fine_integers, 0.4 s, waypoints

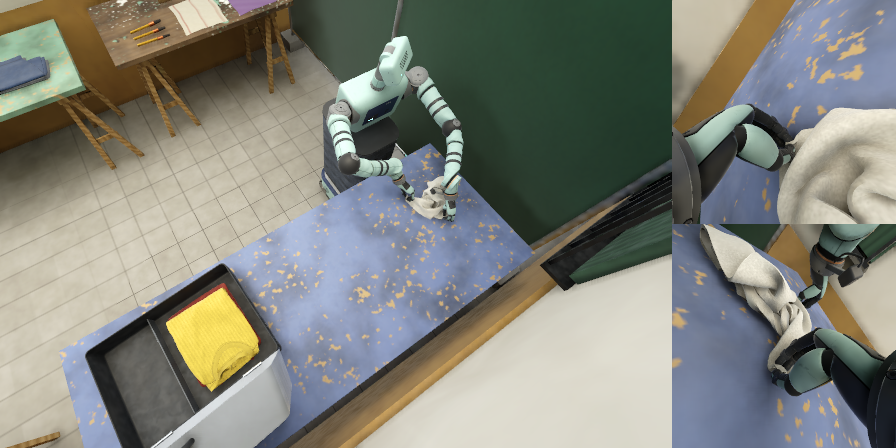R 513 -78 14, 9 2 -100, 94 32 9, 7, tips 14 34 100, 17 52 103, 4 55 103. L 702 18 10, -4 1 -100, -97 24 4, 3, tips 14 -36 100, 17 -48 102, 3 -55 103. Base. Camera 971 -822 1397, -34 23 -91, 54 84 1
51312,-7846,1366,17940,24955,1026,722,1390,3369,10040,1743,5214,10346,356,5489,10315,70233,1760,1042,19281,-24512,-479,309,1362,-3569,9976,1698,-4790,10187,348,-5487,10301,0,0,0

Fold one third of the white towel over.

51225,-7963,1128,17965,24973,917,1008,1280,2912,10289,1730,5003,10342,354,5348,10407,70268,1754,915,19301,-24512,-460,3857,1262,-992,10504,1784,-6311,10568,346,-5866,10494,-2,14,0
